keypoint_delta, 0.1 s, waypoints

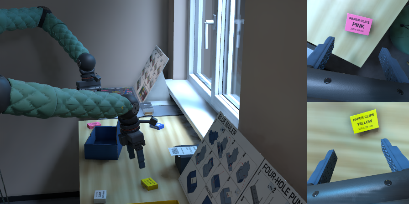R -60 695 1537, 15 98 8, 43 1 -90, 78. L -306 692 2179, 7 99 -15, -89 0 -46, 79. Base. Camera 798, 0 30 95, 100 0 0

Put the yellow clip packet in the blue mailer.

R513499484498500499502499502 L499501500502500500501499502 B500500500
